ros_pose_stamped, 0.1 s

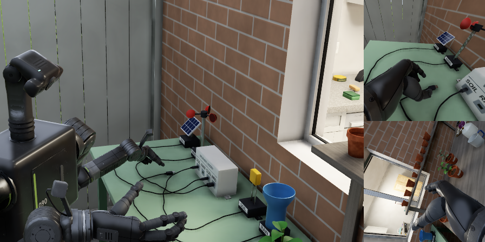R 468 -198 495, 37 92 16, 92 -33 -23, 96, tips 15 -12 123, 21 106 124, 4 106 125, -13 107 122, -28 104 102. L 58 793 72, 58 48 -65, 64 -77 0, 23, tips 15 -19 125, 15 -72 125, 6 -44 74, -10 -40 66, -21 -39 60. Base. Camera 789 -973 984, -32 88 -35, 94 35 3
right_pose: {position: {x: 0.4684, y: -0.1983, z: 0.4947}, orientation: {x: -0.574, y: -0.298, z: -0.577, w: 0.498}}
right_gripper: {position: 0.0960}
right_thumb: {thumb_x: 0.0149, thumb_y: -0.0120, thumb_z: 0.1231}
right_index: {index_x: 0.0211, index_y: 0.1056, index_z: 0.1242}
right_middle: {middle_x: 0.0039, middle_y: 0.1063, middle_z: 0.1253}
right_ring: {ring_x: -0.0125, ring_y: 0.1067, ring_z: 0.1216}
right_little: {little_x: -0.0281, little_y: 0.1044, little_z: 0.1022}
left_pose: {position: {x: 0.0580, y: 0.7926, z: 0.0724}, orientation: {x: -0.855, y: -0.309, z: -0.392, w: 0.141}}
left_gripper: {position: 0.0233}
left_thumb: {thumb_x: 0.0149, thumb_y: -0.0192, thumb_z: 0.1246}
left_index: {index_x: 0.0150, index_y: -0.0716, index_z: 0.1254}
left_middle: {middle_x: 0.0064, middle_y: -0.0435, middle_z: 0.0743}
left_ring: {ring_x: -0.0097, ring_y: -0.0404, ring_z: 0.0658}
left_little: {little_x: -0.0214, little_y: -0.0394, little_z: 0.0595}
base: {forward: 0.0000, left: 0.0000, turn_left: 0.000}

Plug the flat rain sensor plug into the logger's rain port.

right_pose: {position: {x: 0.4684, y: -0.1985, z: 0.4946}, orientation: {x: -0.575, y: -0.298, z: -0.577, w: 0.499}}
left_pose: {position: {x: 0.0659, y: 0.7988, z: 0.0694}, orientation: {x: -0.860, y: -0.317, z: -0.375, w: 0.137}}
left_gripper: {position: 0.0154}
left_thumb: {thumb_x: 0.0149, thumb_y: -0.0246, thumb_z: 0.1246}
left_index: {index_x: 0.0155, index_y: -0.0665, index_z: 0.1249}
left_middle: {middle_x: 0.0064, middle_y: -0.0435, middle_z: 0.0745}
left_ring: {ring_x: -0.0098, ring_y: -0.0401, ring_z: 0.0652}
left_little: {little_x: -0.0212, little_y: -0.0394, little_z: 0.0596}
base: {forward: 0.0001, left: 0.0000, turn_left: 0.000}
